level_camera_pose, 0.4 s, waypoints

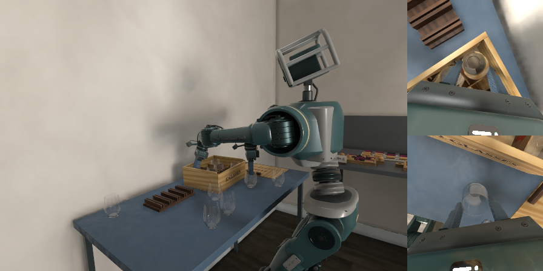R 244 390 1204, 0 100 0, 10 0 99, 58. L -64 386 1264, -34 94 -5, -15 0 99, 57. Base. Camera 1281, -1 15 99, 100 4 0
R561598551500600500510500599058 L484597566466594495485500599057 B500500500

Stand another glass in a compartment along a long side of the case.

R561598551500600500510500599051 L484597566466594495485500599072
